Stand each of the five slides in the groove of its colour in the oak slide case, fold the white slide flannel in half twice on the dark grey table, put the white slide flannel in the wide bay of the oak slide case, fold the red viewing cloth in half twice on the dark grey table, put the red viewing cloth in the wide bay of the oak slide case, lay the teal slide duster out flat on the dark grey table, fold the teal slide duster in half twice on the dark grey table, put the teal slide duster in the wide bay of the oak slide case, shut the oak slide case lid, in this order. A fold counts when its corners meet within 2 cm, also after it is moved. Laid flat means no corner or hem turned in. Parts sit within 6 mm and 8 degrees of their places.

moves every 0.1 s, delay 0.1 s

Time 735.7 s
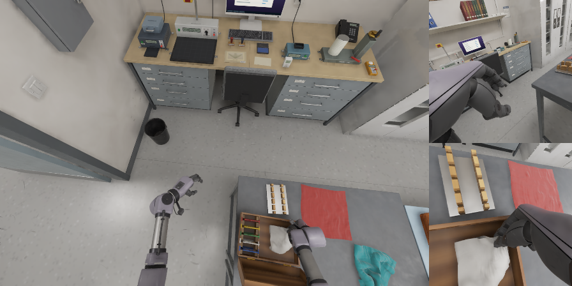C565 R599753236464589471570546555000t513537627i521552626m505551626r488543556l472540551e579644178 L475722289547588510461530413043t515482624i523424625m505424625r489460566l473463559e449652192

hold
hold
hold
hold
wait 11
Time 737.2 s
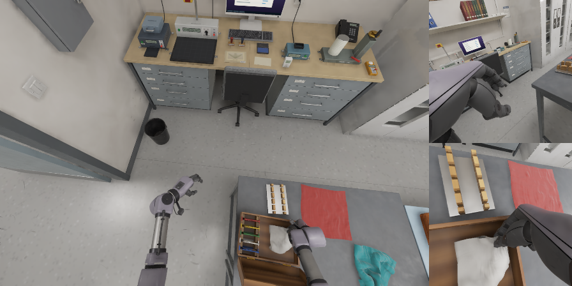C565 R599753236464589471570546555000t513537627i521552626m505551626r488543556l472540551e579644178 L475722289547588510461530413043t515482624i523424625m505424625r489460566l473463559e449652192

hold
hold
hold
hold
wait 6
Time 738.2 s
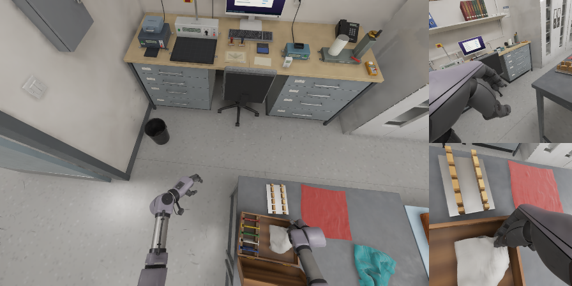C565 R599753236464589471570546555000t513537627i521552626m505551626r488543556l472540551e579644178 L475722289547588510461530413043t515482624i523424625m505424625r489460566l473463559e449652192

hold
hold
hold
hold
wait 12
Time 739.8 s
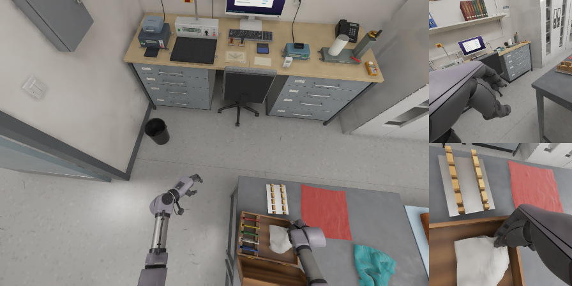C565 R599753236464589471570546555000t513537627i521552626m505551626r488543556l472540551e579644178 L475722289547588510461530413043t515482624i523424625m505424625r489460566l473463559e449652192

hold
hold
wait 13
R498501501
R496500501
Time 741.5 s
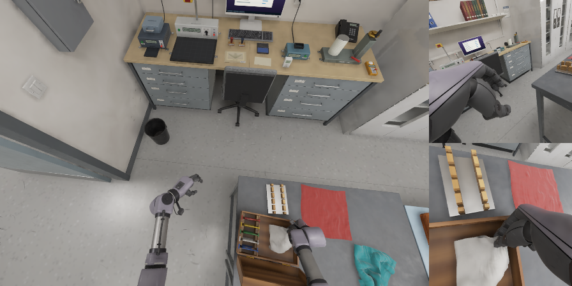C565 R599753236464589471570546555000t513537627i521552626m505551626r488543556l472540551e579644178 L475722289547588510461530413043t515482624i523424625m505424625r489460566l473463559e449652192

R494500502i499486494m500488493
R494499501t504528490i499487495m500489494
hold
hold
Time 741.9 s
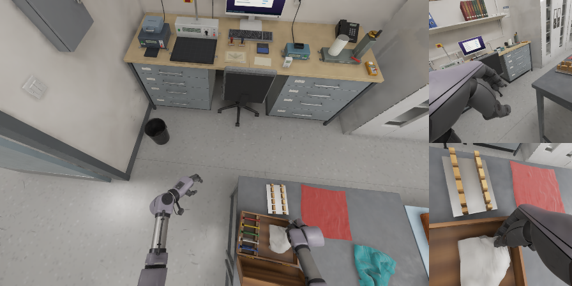C565 R596753237463588471569547555000t513538626i521553626m505551626r488543556l472540551e578645178 L475722289547588510461530413043t515482624i523424625m505424625r489460566l473463559e449652192

Rt504528490
R500500500t504529490
Rt504528490
Rt503519494i499493497m500496496r500499502l500499502
Rt502501498i501506500m500508499r500497506l500499504
Rt502487498i501514500m500516499r500499507l501498508
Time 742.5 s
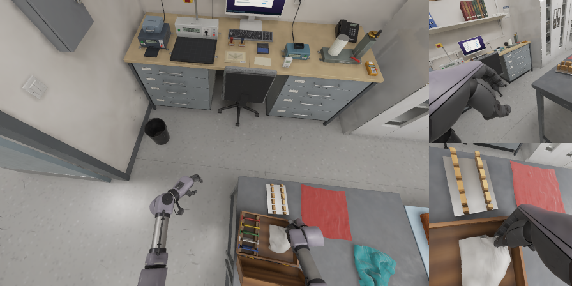C565 R596752237463588471569547555000t513539626i521554627m505553626r488543557l472539552e578645178 L475722289547588510461530413043t515482624i523424625m505424625r489460566l473463559e449652192

Rt502485498i501516499m500516500r500498507l501498506
Rt500486499r500499505l500499504
Rt500495499i500504499m500509500
Rt500499500m500508500
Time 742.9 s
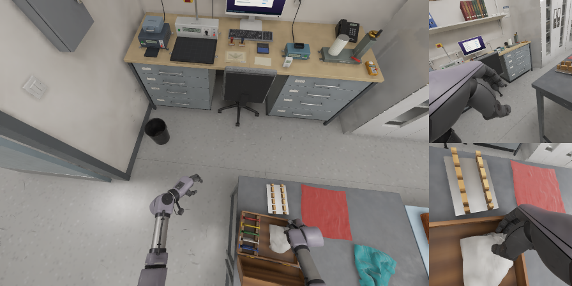C565 R596752236463588471569547555028t515524624i522569625m505566625r489540566l473537559e578644178 L475722289547588510461530413043t515482624i523424625m505424625r489460566l473463559e449652192

hold
Rm500506501
R502499501
Rm500504501
R502499501
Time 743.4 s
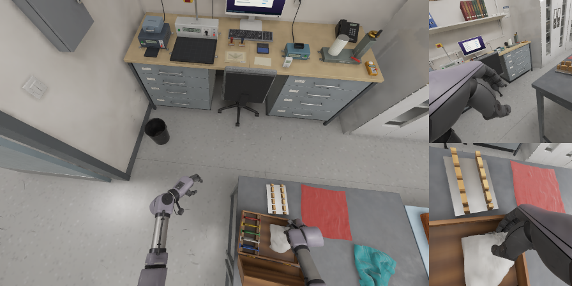C565 R596752237463588471569547555031t515524624i522569625m505571625r489540566l473538559e578644178 L475722289547588510461530413043t515482624i523424625m505424625r489460566l473463559e449652192

R501498501m500501500
hold
R500499500m500499500
R500499500m500497500
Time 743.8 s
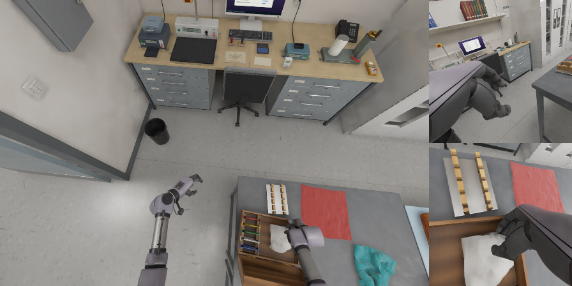C565 R596752237463588471569547555031t515524624i522569625m505573625r489540566l473538559e578644178 L475722289547588510461530413043t515482624i523424625m505424625r489460566l473463559e449652192

Rm500497500
hold
Rm500499500
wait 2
R500497500
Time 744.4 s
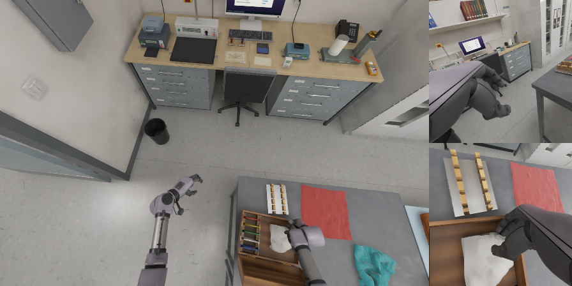C565 R596752237463588471569547555030t515524624i522569625m505569625r489540566l473538559e578644177 L475722289547588510461530413043t515482624i523424625m505424625r489460566l473463559e449652192

R501493501501500499500
R503491502
R503491502501500499500
R505491503501500499500
